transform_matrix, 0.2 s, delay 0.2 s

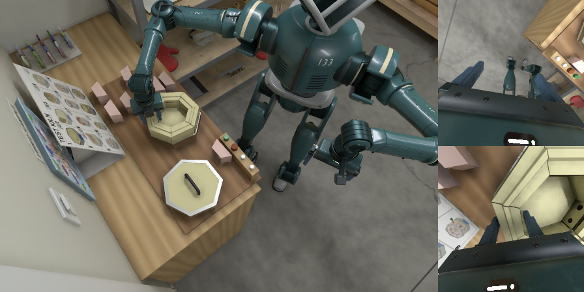R 411 -444 906, 0 0 -100, -72 70 0, 50. L 380 201 1075, 0 0 -100, 0 -100 0, 110. Base. Camera 831 69 1872, -41 -21 -89, -48 88 2
right matrix: -0.699 -0.715 0.004 0.411 -0.715 0.699 -0.001 -0.444 -0.002 -0.003 -1.000 0.906; gripper: 0.050
left matrix: 1.000 0.000 0.000 0.380 0.000 -1.000 0.000 0.201 0.000 0.000 -1.000 1.075; gripper: 0.110
base: 0.000 0.000 0.000

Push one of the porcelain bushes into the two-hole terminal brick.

right matrix: -0.699 -0.715 0.005 0.411 -0.715 0.699 0.000 -0.444 -0.003 -0.004 -1.000 0.918
left matrix: 1.000 0.001 0.000 0.380 0.001 -1.000 0.000 0.201 0.000 0.000 -1.000 1.075
